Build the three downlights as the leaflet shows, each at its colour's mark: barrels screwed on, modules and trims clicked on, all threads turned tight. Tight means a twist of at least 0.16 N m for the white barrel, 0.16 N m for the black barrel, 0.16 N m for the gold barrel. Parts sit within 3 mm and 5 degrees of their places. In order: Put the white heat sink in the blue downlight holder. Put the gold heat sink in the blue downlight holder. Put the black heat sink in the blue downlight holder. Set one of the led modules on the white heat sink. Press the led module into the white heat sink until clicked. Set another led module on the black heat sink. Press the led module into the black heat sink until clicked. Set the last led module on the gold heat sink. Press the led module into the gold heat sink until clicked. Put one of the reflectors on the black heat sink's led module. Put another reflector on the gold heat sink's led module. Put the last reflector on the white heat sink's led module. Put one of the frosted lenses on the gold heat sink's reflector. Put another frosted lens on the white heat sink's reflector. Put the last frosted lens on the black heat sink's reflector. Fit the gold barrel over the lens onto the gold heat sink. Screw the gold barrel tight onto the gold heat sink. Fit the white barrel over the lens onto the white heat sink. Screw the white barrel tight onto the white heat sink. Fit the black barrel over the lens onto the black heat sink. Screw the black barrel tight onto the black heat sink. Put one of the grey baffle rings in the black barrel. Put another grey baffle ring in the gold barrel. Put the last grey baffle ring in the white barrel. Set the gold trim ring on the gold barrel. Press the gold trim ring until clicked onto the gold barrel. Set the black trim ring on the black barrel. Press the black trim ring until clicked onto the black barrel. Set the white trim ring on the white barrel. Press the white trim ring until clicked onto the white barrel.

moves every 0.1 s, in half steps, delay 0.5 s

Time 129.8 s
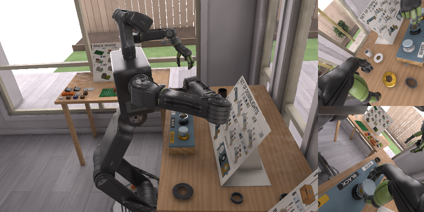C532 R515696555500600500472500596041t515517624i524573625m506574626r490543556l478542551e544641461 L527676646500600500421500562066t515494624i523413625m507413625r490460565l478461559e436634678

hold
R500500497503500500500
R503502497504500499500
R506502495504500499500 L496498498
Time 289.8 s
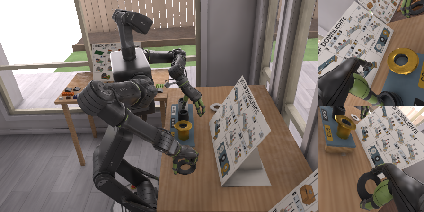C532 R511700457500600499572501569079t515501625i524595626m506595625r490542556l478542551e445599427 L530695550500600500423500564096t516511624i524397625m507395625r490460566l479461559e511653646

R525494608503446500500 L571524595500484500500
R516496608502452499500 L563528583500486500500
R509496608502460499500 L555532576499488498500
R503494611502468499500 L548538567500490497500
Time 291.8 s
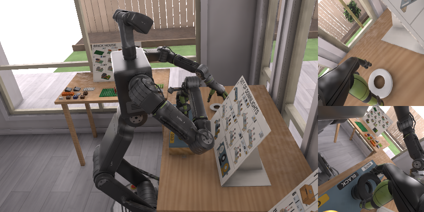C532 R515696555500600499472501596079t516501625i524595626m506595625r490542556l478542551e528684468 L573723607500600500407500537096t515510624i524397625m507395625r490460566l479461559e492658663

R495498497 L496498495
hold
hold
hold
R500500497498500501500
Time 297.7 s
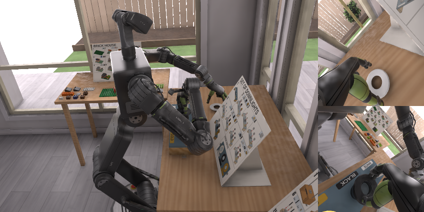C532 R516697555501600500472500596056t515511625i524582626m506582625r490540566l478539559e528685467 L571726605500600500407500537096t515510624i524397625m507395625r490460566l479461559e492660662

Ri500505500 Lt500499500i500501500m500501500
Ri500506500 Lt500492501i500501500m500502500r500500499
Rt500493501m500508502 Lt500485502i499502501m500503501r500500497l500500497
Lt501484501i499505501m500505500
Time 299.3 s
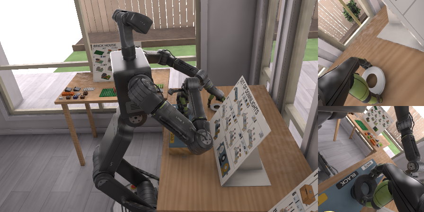C532 R516697555501600499472501596058t515510624i523585626m506582624r490540563l479539557e528685468 L571731605500600500407500537083t516501625i524404625m507402625r490459558l479460553e492662661

R501514492t500498502i500504501m500503502l500500501 L500488500t500486501r500499499l500499500
R501496489t500487502i500513501m500515503r499500503 L499474498
R508474472t500478499i500516500m500522501r500500504l500500502 L496450495500506500500
R516450452501496502500t500480497i500515498m500523500r500500504l500500502 L491430492500514500500e500458516
R525432425501492502500i500509498m500512499r500500502 L479414491500524500500
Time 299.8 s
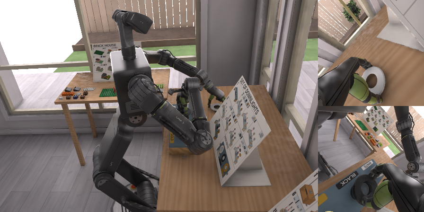C532 R516697555501600500472501596058t515510624i523585625m506582624r490541560l479541554e528685468 L572731605500600500407500537083t515501625i524404625m507403625r490458557l478459551e492662661

R535428406501490502500r500500502l500500502 L465412488500534500500
R537432399500488500500 L450418482500544500500
R537438405500490500500 L438424477498550501500
R528452425500494500500l500500501 L424434473498556501500
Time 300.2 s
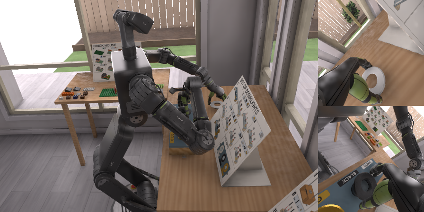C532 R519692550500600499471501596095t515492624i524602626m506603626r490541564l478540556e529681464 L571722605500600500409500541083t515501625i524404625m507403625r490458556l478458551e492657663

R519468449500496500500 L413444470498562501500
R509484474 L400456467500566503500
Rl501499501 L392464464500566503500e481488511
L388472462498564501500e485490507
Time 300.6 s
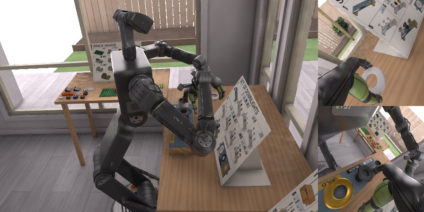C532 R526678530500600500464500593096t515488623i523604625m506607626r490541565l478540558e526670447 L562705601500600500425500566083t515501625i524404625m507403625r490458556l478458551e488648668

L388478462500558500500e488494505
R497498500 L400492467501544502500e490498506
L421504473500530503500
L450520482500518503500
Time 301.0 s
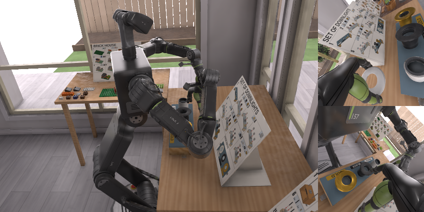C532 R529674523500600500462500593096t515488623i523604625m506607626r490541566l478540559e524666442 L541695595500600500463500593083t515501625i524404625m507403625r490458556l478458551e482645671

L474526491
L489520496
L497506500
hold
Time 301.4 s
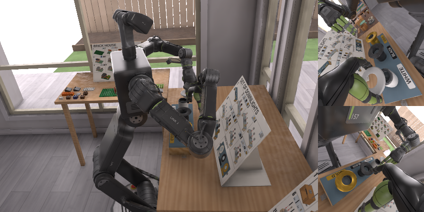C532 R529674523500600500462500593096t515488623i523604625m506607626r490541566l479539560e525666442 L521693588500600500495500600083t515501625i524404625m507403625r490458556l478458551e479644673

hold
hold
hold
L497498500
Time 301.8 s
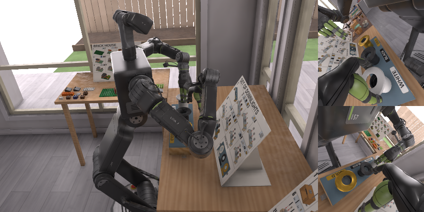C532 R529673523500600500462500593096t515488623i523604625m506607626r490541566l479539560e525666443 L518697587499600500499500600083t515501625i524404625m507403625r490458556l478458551e479646673

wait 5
Lt502486501m499507500
hold
hold
hold
Lt499486501m500506500
L497498500
L496498501
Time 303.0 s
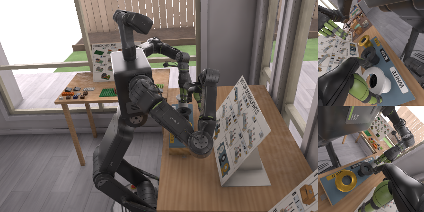C532 R529674523500600500462500593096t515488623i523604625m506607626r490541566l479539560e525666443 L518696587499600500499500600083t515501625i524404625m506403625r490458556l478458551e479646673

L493500501
L492502499
L493502498
L494504500
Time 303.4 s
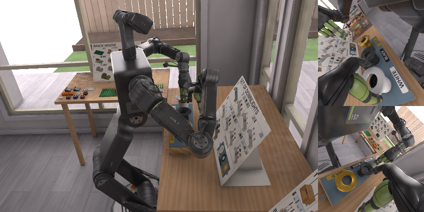C532 R529674523500600500462500593096t515488623i523604625m506607626r490541566l479539560e525666443 L518696587499600500499500600083t516501625i524404625m506403625r490458556l478458551e479646673

L496506498
L497508500
L499508498
L497508500
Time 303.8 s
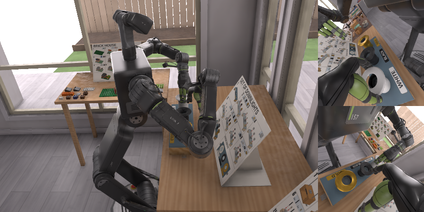C532 R529673523500600500462500593096t515488623i523604625m506607626r490541566l479539560e525666443 L517697587499600500498500600083t515501625i524404625m506403625r490458556l478458551e478646673

L497508500t500489501i500506501m500505500
Lt500496500i500502500m500502500
L499502498t500501500i500499500m500499500
Lt500503500i500497500m500496500
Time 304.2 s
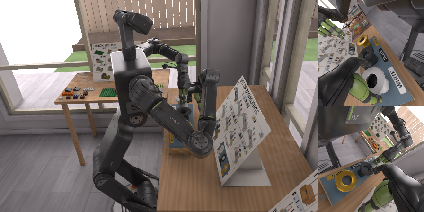C532 R529674523500600500462500593096t515488623i523604625m506607626r490541566l479539560e525666443 L516699587499600500498500600083t515501625i524404625m506403625r490458556l478458551e478647673

Lt501504500i500495500m500495500
Lt501506499i500495500m500494500r500502503l500500502
Li500496500m500497500r500502506l501502505
Lt500503500r500502506l501504505
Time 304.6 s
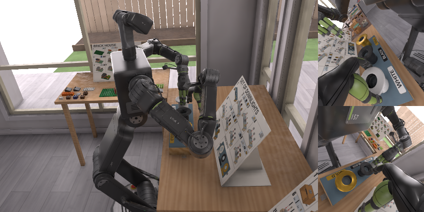C532 R529674523500600500462500593096t515488623i523604625m506607626r490541566l479539560e525666443 L516700587499600500499500600084t515502624i524404625m506402625r490458556l478458551e478647673

Lr500500503l501502505
Lr500500502l500500503
Lr500500502l500500502
Lr500500502l500500502
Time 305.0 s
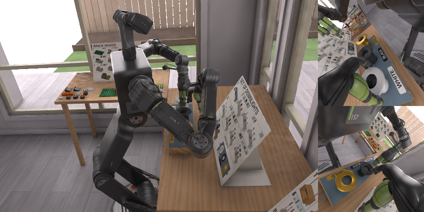C532 R529674523500600500462500593096t515488623i523604625m506607626r490541566l479539560e525666443 L516700586499600500499500600096t515508624i524397625m506396625r490459559l478458553e478647673

Lr500500502
Lr500500502
hold
hold
hold
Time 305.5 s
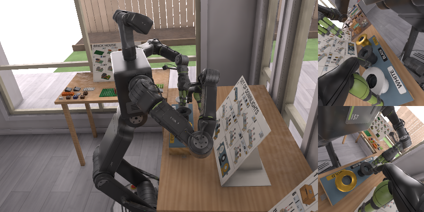C532 R529674523500600500462500593096t515488623i523604625m506607626r490541566l479539560e525666443 L516700586499600500499500600096t515509624i524397625m506396625r490460564l478461559e478647673

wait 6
L503488500
L504478499
L504476499
L503482500
hold
hold
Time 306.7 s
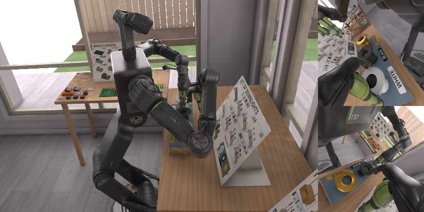C532 R529674523500600500462500593096t515488623i523604625m506607626r490541566l479539560e525666443 L517700587499600500499500600096t515509624i524397625m506396625r490460566l478461560e478647673

hold
Lt500487500i500511500m500512500
L499496498
Lt500489500i500510500m500512500
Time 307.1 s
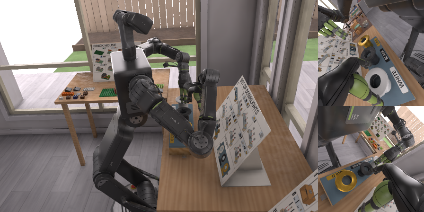C532 R529674523500600500462500593096t515488623i523604625m506607626r490541566l479539560e525666443 L518696587499600500499500600096t515509624i524397625m506396625r490460566l478461560e479646673

Lt500491500i500510500m500511500
L497498500t500495500i500503500m500503500
Lt500495500i500502500m500504500
Lt500499500m500501500
Lt500495500i499502500m500504500r500500499l501500499
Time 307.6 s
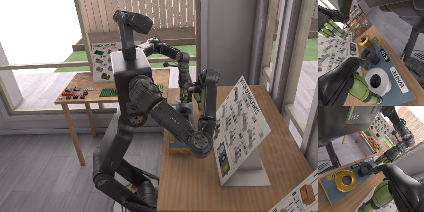C532 R529674523500600500462500593096t515488623i523604625m506607626r490541566l479539560e525666443 L518696586499600500499500600075t515497624i524408626m506407625r490460566l478461560e479646673

Lt500499500i500503500m500502500r500500501l501500500
Li500503500
Lr500500501
L497496500
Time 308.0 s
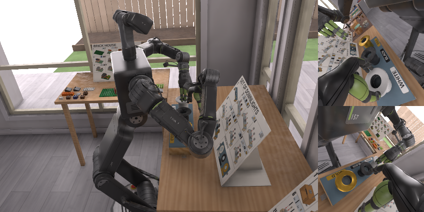C532 R529674523500600500462500593096t515488623i523604625m506607626r490541566l479539560e525666443 L518696586499600500499500600063t515491625i524412626m506414625r490460566l478461560e479646673

hold
L499498498
L499500498
L497502500
L498502501
L498502501
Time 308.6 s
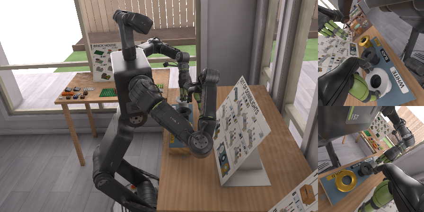C532 R529674523500600500462500593096t515488623i523604625m506607626r490541566l479539560e525666443 L518696586499600500499500600059t515490625i524416626m506416625r490460566l479461560e479646673

L499504498
L499506498
L497510500
L498514501
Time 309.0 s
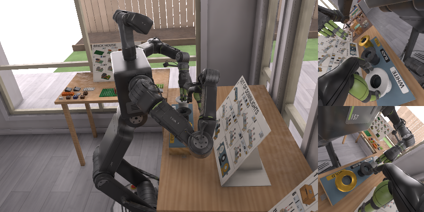C532 R529674523500600500462500593096t515488623i523604625m506607626r490541566l479539560e525666443 L518696587499600500499500600059t515490625i524416626m506416625r490460566l479461560e479646673

L498520501
L498528501
L497530503
Lt499498500m500498501
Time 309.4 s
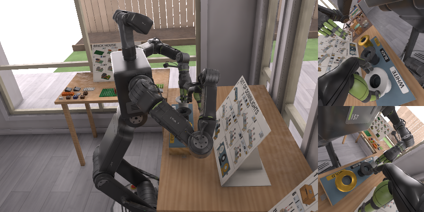C532 R529673523500600500462500593096t515488623i523604625m506607626r490541566l479539560e525666443 L518697586500600500498500600059t515490625i524416626m506417625r490460566l479461560e479647673

Lt500497500
Lt500496500m500497501
hold
Lt500495500m500496501
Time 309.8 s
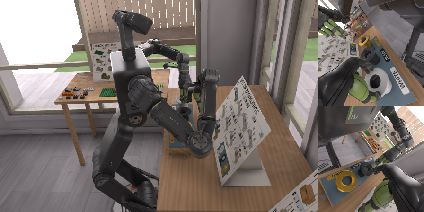C532 R529673523500600500462500593096t515488623i523604625m506607626r490541566l479539560e525666443 L518698586500600498498502600060t515492624i524417625m506418625r490460566l479461560e478647673

hold
Li499498500
L497520503t499507501i499485500m501482501
L497506503t500521499i499472497m501468499
L494488508t500525497i499471495m501465498
L486464515i500488498m500470496
L472442532t500504499i501502501m499499500e459464520
L456434554m499510502
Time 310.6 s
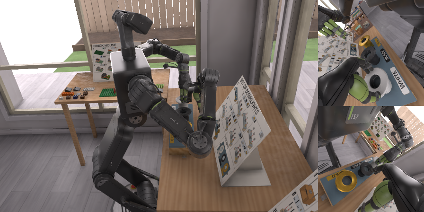C532 R529673523500600500462500593096t515488623i523604625m506607626r490541566l479539560e525666443 L518698586500600498498502600061t515492624i524415625m506416625r490460566l479461560e478647673

L448434566t500497501m500513503
L448440566i500502501m500507501
L458452555
L470466539
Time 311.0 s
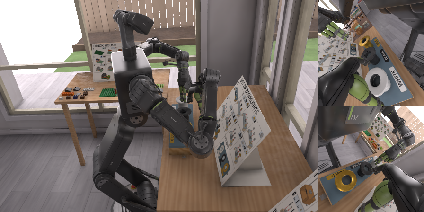C532 R529674523500600500462500593096t515488623i523604625m506607626r490541566l479539560e525666442 L516691590499600500498500600096t515515622i523390622m507381623r490460566l479461560e474643675

L483480523
hold
L497496500
hold
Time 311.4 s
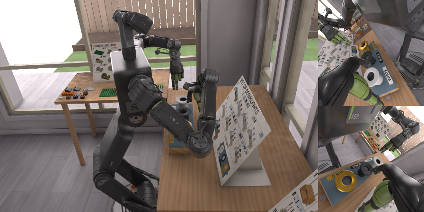C532 R529673523500600500462500593096t515488623i523604625m506607626r490541566l479539560e524666442 L506679604500600500498500600096t515513623i524394624m506394625r490460566l479461560e455637679

hold
hold
hold
hold
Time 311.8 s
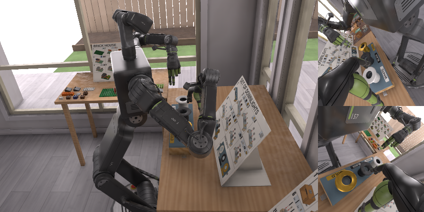C532 R529674523500600500462500593096t515488623i523604625m506607626r490541566l479539560e524666443 L504677607500600500498500600096t515512623i524394624m506394625r490460566l479461560e451636679

hold
hold
hold
hold
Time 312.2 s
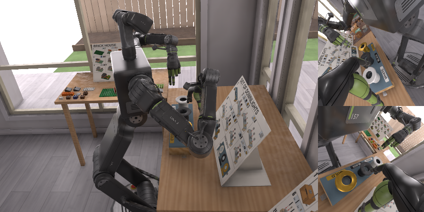C532 R529673523500600500462500593096t515488623i523604625m506607626r490541566l479539560e524666443 L503676607499600500498500600096t515512623i524394624m506394625r490460566l479461560e451636679

hold
hold
hold
hold
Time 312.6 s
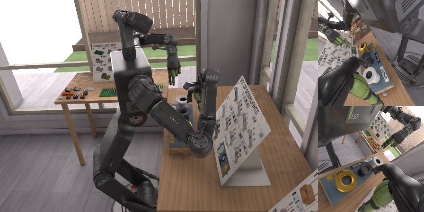C532 R529673523500600500462500593096t515488623i523604625m506607626r490541566l479539560e524666443 L504676607499600500498500600096t515512623i524394624m506394625r490460566l479461560e451636679

hold
hold
hold
hold
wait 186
done
